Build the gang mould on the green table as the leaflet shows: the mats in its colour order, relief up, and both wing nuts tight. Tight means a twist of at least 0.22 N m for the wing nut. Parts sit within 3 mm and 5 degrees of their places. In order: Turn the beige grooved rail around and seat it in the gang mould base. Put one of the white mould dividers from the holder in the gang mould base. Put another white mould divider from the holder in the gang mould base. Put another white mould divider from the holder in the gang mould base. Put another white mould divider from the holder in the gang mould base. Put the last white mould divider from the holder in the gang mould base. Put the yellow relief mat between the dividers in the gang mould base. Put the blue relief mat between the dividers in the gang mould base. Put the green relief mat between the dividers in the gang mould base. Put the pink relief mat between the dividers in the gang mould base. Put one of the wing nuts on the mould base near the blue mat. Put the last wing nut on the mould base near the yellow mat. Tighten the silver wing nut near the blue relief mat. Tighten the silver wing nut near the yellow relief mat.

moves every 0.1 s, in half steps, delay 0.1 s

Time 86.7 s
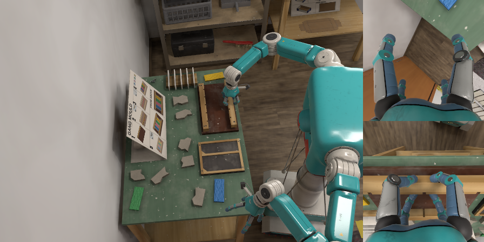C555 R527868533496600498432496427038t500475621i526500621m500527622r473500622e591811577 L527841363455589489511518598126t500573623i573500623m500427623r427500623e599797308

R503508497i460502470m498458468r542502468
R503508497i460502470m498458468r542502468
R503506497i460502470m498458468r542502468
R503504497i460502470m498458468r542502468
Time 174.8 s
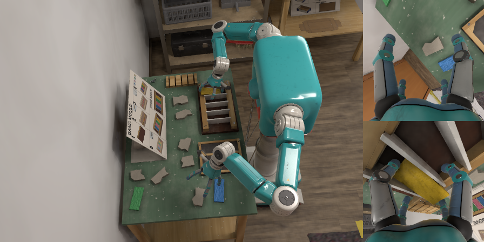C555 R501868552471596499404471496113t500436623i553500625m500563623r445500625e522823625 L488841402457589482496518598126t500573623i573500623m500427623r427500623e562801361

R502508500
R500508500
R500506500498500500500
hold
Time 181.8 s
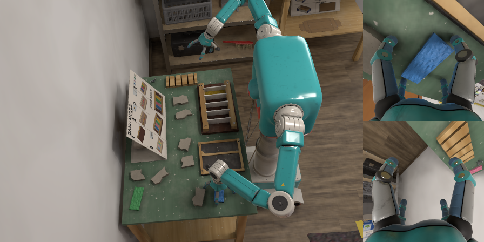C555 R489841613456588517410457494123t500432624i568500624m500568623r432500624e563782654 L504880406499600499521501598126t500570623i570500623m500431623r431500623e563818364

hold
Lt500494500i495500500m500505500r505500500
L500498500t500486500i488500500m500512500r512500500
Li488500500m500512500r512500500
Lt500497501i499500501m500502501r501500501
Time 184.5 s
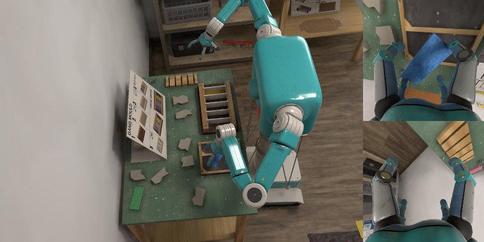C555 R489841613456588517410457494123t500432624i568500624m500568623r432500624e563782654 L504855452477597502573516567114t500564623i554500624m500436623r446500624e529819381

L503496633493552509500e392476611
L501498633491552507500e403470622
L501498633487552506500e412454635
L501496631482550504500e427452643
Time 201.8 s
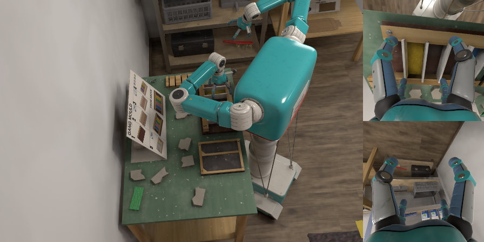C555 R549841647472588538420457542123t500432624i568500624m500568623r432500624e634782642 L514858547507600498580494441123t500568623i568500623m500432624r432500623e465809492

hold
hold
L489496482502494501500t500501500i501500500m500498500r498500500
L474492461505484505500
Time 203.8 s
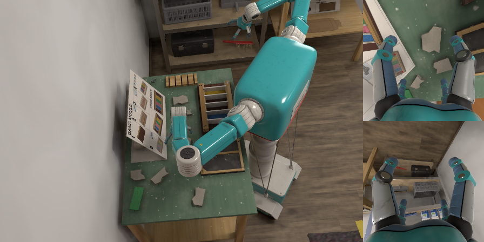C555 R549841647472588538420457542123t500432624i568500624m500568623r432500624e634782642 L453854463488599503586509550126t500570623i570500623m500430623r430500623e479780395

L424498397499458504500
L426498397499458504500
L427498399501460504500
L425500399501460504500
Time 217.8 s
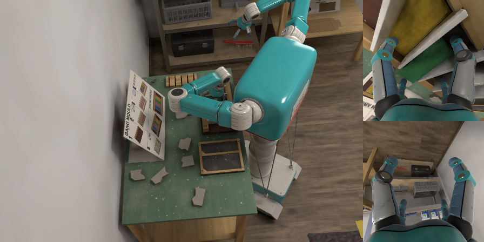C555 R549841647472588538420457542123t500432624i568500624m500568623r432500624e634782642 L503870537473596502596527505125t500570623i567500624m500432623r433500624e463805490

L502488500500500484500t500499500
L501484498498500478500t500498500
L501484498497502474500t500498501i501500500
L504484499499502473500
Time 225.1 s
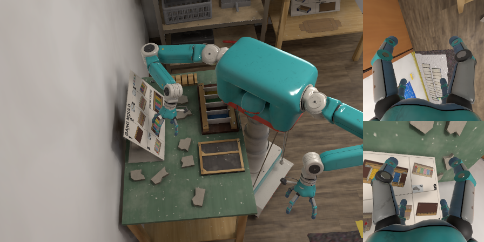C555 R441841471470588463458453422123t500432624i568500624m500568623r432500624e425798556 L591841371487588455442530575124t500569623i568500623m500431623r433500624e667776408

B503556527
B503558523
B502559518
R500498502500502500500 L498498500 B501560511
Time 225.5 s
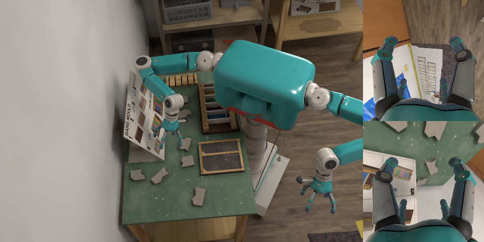C555 R445841455475588460468453418123t500432624i568500624m500568623r432500624e418798536 L606841374493588454433530567124t500569623i568500623m500431623r433500624e677775420

B501561507
R501496504 B500561507
B500562498
hold
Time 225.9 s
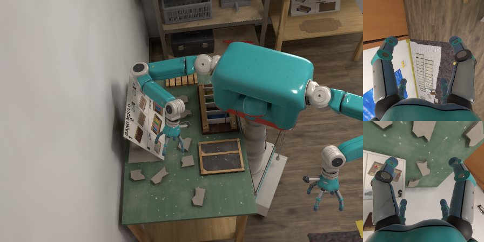C555 R447841449477588459471454416123t500432624i568500624m500568623r432500624e416798529 L611842375495588453430530565124t500569623i568500623m500431623r433500624e679776424

B493563493
B481563497
B465559522
B454557528
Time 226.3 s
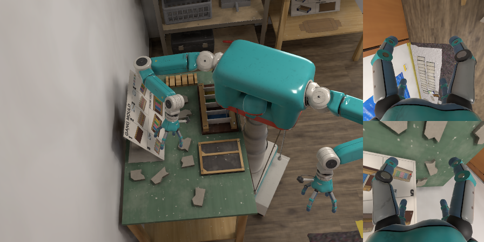C555 R448842462475588461466454418123t500432624i568500624m500568623r432500624e422798544 L607842378493588454434530568124t500568623i568500623m500431623r432500624e679776424

L505496505 B446556529
B440554530
B439553530
R502496502 B442552530
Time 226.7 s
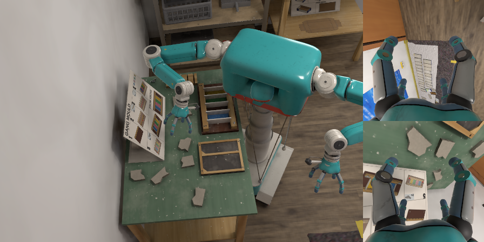C555 R460841482475588460466453418123t500432624i568500624m500568623r432500624e434798564 L620841400493588454433530568124t500568623i568500623m500431623r432500624e691776445

B448551530
B458551531
B472550530
hold
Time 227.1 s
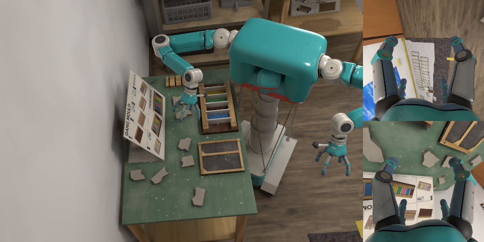C555 R469841496475588460467453418123t500432624i568500624m500568623r432500624e442798577 L630841415493588453433530568124t500569623i568500623m500431623r432500624e700776459

hold
hold
R501498504 L498498502
hold
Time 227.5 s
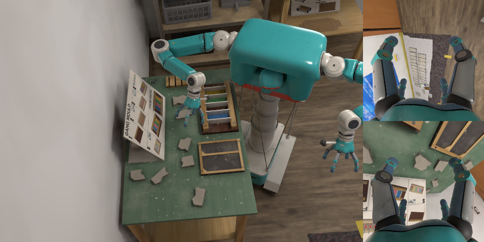C555 R471842489477588459471454416123t500432624i568500624m500568623r432500624e440798568 L636841417496588453429530564124t500569623i568500623m500431623r432500624e705776467

R501496504
hold
L500496502
hold
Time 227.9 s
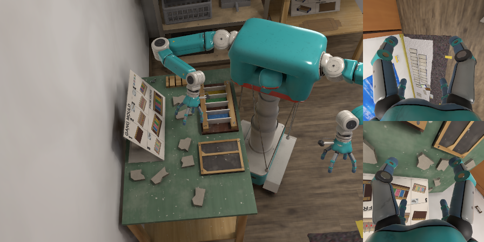C555 R471841491477588459471453417123t500432624i568500624m500568623r432500624e441798571 L635841416495588453430530565124t500569623i568500623m500431623r432500624e704776465

hold
B500500500 E498500
E484499
E458496
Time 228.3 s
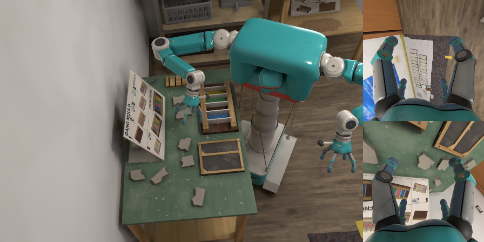C555 R470841491476588459470453417123t500432624i568500624m500568623r432500624e441798571 L634841415495588453430530565124t500569623i568500623m500431623r432500624e703776463

R502498498 L505498503 E425493
L508496507 E394490
E369488
R498498501 L497498499 E352486
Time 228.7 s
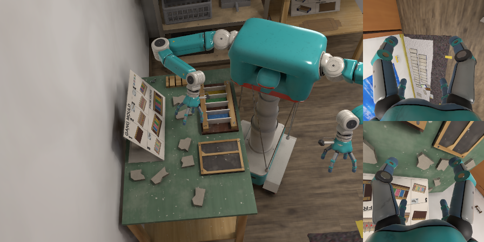C555 R471841490476588459470453417123t500432624i568500624m500568623r432500624e441798570 L635841416495588453430530565124t500569623i568500623m500431623r432500624e704775465

E345486
R501496504 E349486
L499496502 E362487
E385489
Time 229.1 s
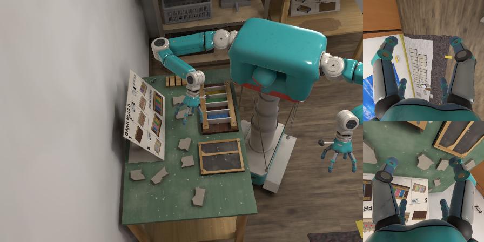C555 R471841491477588459471453417123t500432624i568500624m500568623r432500624e441798571 L635841416495588453430530565124t500569623i568500623m500431623r432500624e704776465

E415492
E450495
hold
R500498502
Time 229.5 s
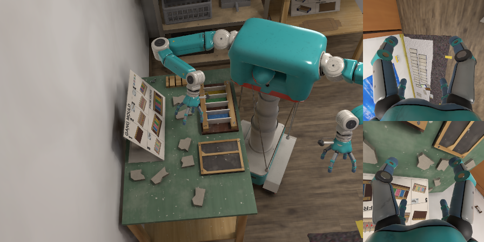C555 R471841491477588459471453417123t500432624i568500624m500568623r432500624e441798571 L635841416495588453430530565124t500569623i568500623m500431623r432500624e704776465

hold
hold
hold
hold
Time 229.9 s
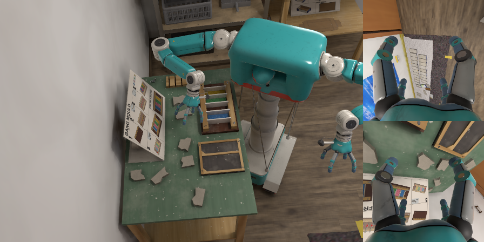C555 R471841491477588459471453417123t500432624i568500624m500568623r432500624e441798571 L635841416495588453430530565124t500569623i568500623m500431623r432500624e704776465

B499500499
B495501489
B487501474
R502496506 B482500465
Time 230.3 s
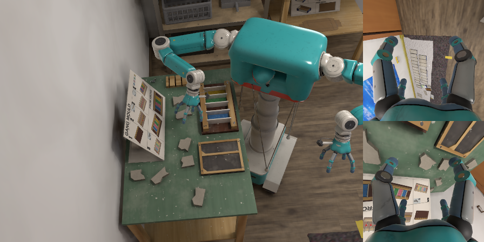C555 R470842497475588460467454418123t500432624i568500624m500568623r432500624e444798579 L630842416493588454433530568124t500569623i568500623m500431623r432500624e701776462

L502496506 B483498470
L500498500 B489497478
hold
L500500496
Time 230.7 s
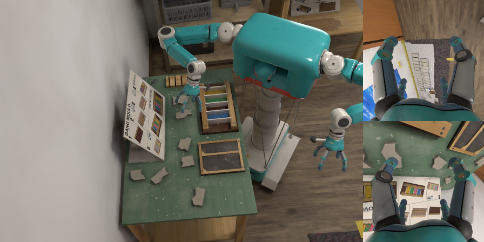C555 R470841509473588461463453420123t500432624i568500624m500568623r432500624e448798591 L626841418491588454436530571124t500569623i568500623m500431623r432500624e699776460

hold
L504496506
R502496502
hold
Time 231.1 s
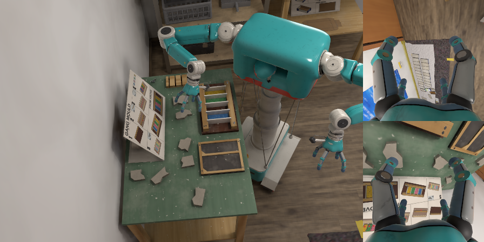C555 R470841509473588462462453420123t500432624i568500624m500568623r432500624e448798592 L625841418490588454437530571124t500569623i568500623m500431623r432500624e699776459

hold
hold
hold
R498498504t500499500i502500500m500501500r498500500 B500500500
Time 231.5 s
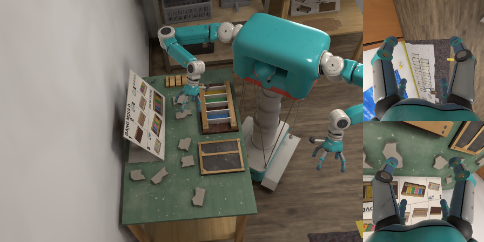C555 R470841509472588462462453420123t500432624i568500624m500568623r432500624e448798592 L625841418490588454437530571124t500569623i568500623m500431623r432500624e698776459

R489502519502498502500t500498500m500502500
R478506539506496506500
R467510564510496510500
R456514582513494511500
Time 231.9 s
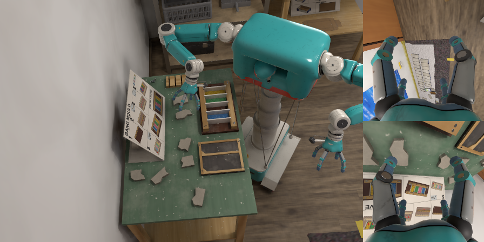C555 R465843517470589465466455417126t500430624i570500623m500570623r430500623e449795600 L625842418490588454437530572124t500569623i568500623m500431623r432500624e698776459

R444516599517492513500
R439516607519492513500
R437512609521492513500
R437508611521492513500
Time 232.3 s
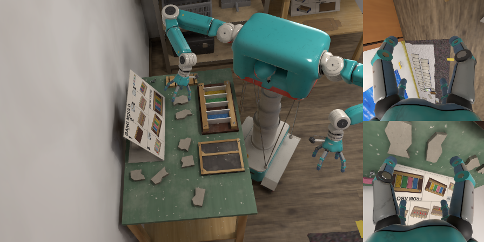C555 R452847539462589475475464410126t500430624i570500623m500570623r430500623e457778620 L625841418490588454437530572124t500569623i568500623m500431623r432500624e698776459

R437504611521492511500
R435500611522490509500
R435500609524492509500
R433500607522492507500e547448518
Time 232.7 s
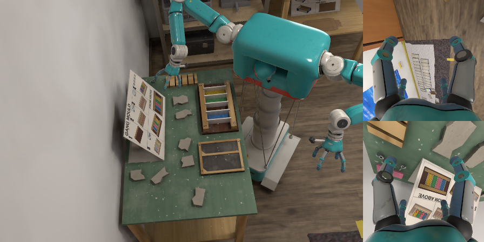C555 R437848563457589487484478404126t500430624i570500623m500570623r430500623e470759629 L625841418490588454437530572124t500569623i568500623m500431623r432500624e698776459

R422504590520490499500
R411510568519490487500
R402518540517490473500
R396522513510488463500
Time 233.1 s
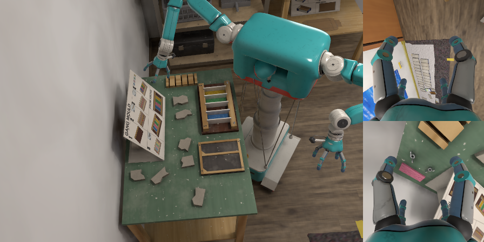C555 R419850579465594496489492401126t500430624i570500623m500570623r430500623e471759630 L625841418490588454437530572124t500569623i568500623m500431623r432500624e698776459

R402524500506488460500
R410520498504488462500
R424520499505490468500
R444522501503494478500
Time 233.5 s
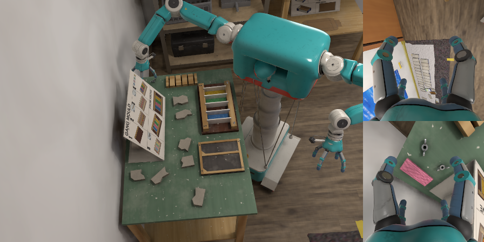C555 R400855578493600498496498400126t500430624i570500623m500570623r430500623e457780622 L625841418490588454437530572124t500569623i568500623m500431623r432500624e699776459

R466524502501496488500
R482524503502498494500
R492526502
R496528502
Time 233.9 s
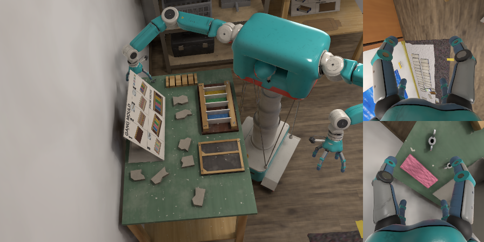C555 R395861579500600499498499400126t500430624i570500623m500570623r430500623e454789617 L625841418490588454437530572124t500569623i568500623m500431623r432500624e698776459

R500530502
R500528502
R500522502
R500514500
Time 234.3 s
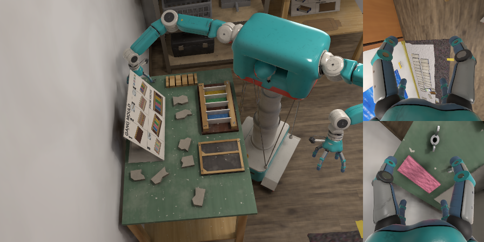C555 R395868579500600499498499400126t500430624i570500623m500570623r430500623e453792616 L625841418490588454437530572124t500569623i568500623m500431623r432500624e698776459

hold
R502500502
R502500502
hold
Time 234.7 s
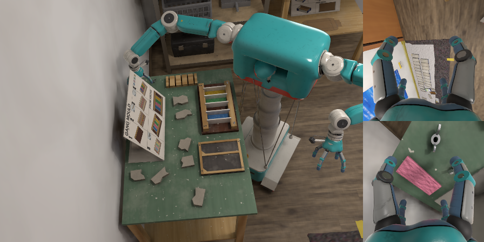C555 R395869579500600499498499400126t500430624i570500623m500570623r430500623e453792616 L625841418490588454437530572124t500569623i568500623m500431623r432500624e698776459

hold
hold
R498510502500496500500
R496524504500494500500
R496530504
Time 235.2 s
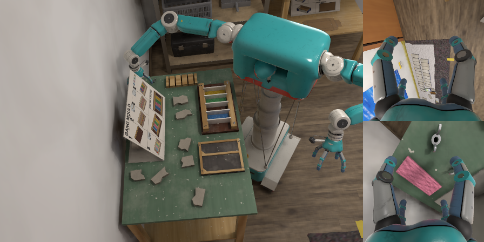C555 R395871579500600500500500400126t500430624i570500623m500570623r430500623e453794615 L625841418490588454437530572124t500569623i568500623m500431623r432500624e698776459

R498526502
R500524500
R502520500
R500512502
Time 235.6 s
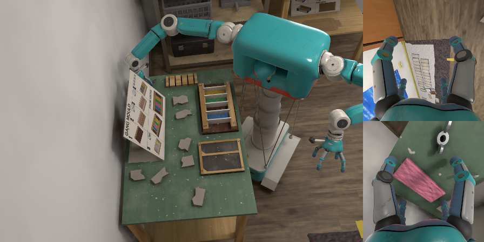C555 R394877579500600500501500400126t500430624i570500623m500570623r430500623e452798614 L625842418490588454437530572124t500569623i568500623m500431623r432500624e698776459

hold
R502498500
Rt500504500i497500500m500496500r503500500
Rt500512500i489500500m500489500r511500500
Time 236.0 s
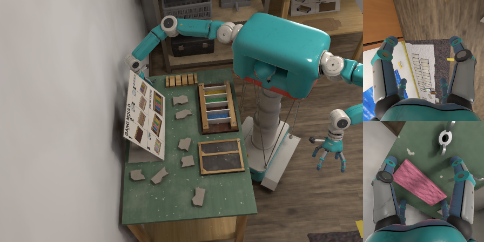C555 R394878579500600500501500400126t500430624i570500623m500570623r430500623e452798614 L625841418490588454437530572124t500569623i568500623m500431623r432500624e698776459

Ri489500500m500489500r511500500
Rt500509499i490500499m500490499r510500499
Rt500499501i500500501m500496502r499500501
Rt500502502i498500502m500490503r500500502
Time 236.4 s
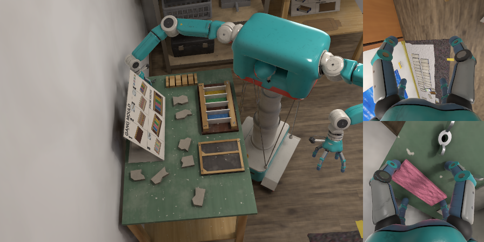C555 R394878579500600500501500400113t500438623i557500623m500564622r441500623e452798614 L625841418490588454437530572124t500569623i568500623m500431623r432500624e698776459

Rr498500501
Rt500508501i493500500m501489501r505500500
Rm501491501
Rm501491501
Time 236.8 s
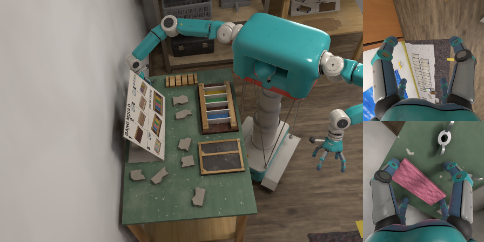C555 R394878579500600500501500400113t500436624i555500625m500562624r441500624e452798614 L625842418490588454437530572124t500569623i568500623m500431623r432500624e698776459

Rm502490501r502499500
Rm502489501r501499500
Rm502489501r501499500
Rm503489501r501499500
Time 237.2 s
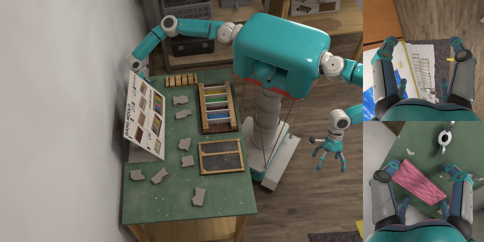C555 R394878579500600500501500400113t500437624i552500624m500563623r442500624e452798614 L625842418490588454437530572124t500569623i568500623m500431623r432500624e698776459

R500500500t501507501m503489501r501499500
Rm503489501r501499500
Rm503489501r500499500
Rm503489501r500499500
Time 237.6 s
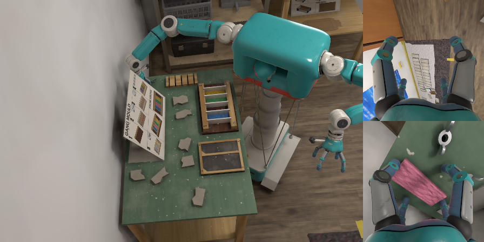C555 R394878579500600500500500400113t500436623i552500624m500563623r442500624e452798614 L625842418490588454437530572124t500569623i568500623m500431623r432500624e698776459

Rt501507501i499500500m503489502r500499500
R500488500t501507501m503490502r500499500
R500466500t501507501m503490502r500499500
R500444500i501500500m501489502r505500501
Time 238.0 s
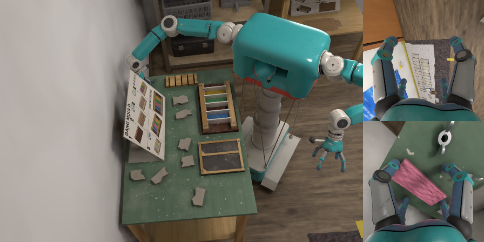C555 R394875579500600500501500400113t500437623i552500624m500563623r442500624e452796614 L625842418490588454437530572124t500569623i568500623m500431623r432500624e698776459

R500430502m501489501
R502428500
R506430500498502502500
R524440503498506510500
